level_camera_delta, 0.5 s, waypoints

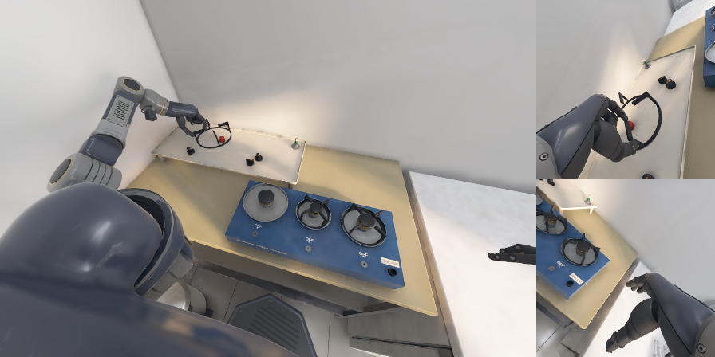R 466 385 54, 0 100 0, 14 0 99, 96, tips 15 -12 123, 21 106 124, 4 106 125, -13 107 122, -28 104 102. L -279 427 605, 17 98 11, -86 20 -48, 25, tips 15 -19 124, 16 -74 125, 6 -45 63, -10 -42 56, -22 -42 51. Base. Head 28 50. Camera 611, 0 77 64, 100 0 0

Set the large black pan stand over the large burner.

R500500500 L590500421500566494485t501481496i501519495m500500501r500500501l500500500 B500500500 E499500
